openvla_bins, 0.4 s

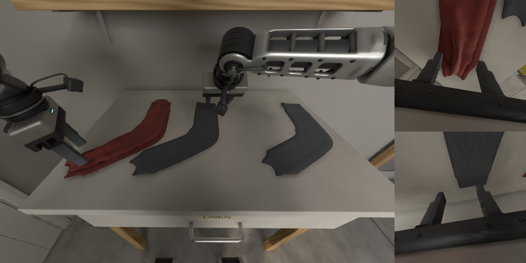R 68 -102 465, -2 21 98, -100 2 -2, 55. L -284 46 340, 14 68 72, 56 55 -63, 61. Base. Head 0 41. Camera 1105, 0 -75 -66

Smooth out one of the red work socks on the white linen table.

188 133 120 126 132 130 127 128 128 128 128 128 128 141 128 128 128 128 128
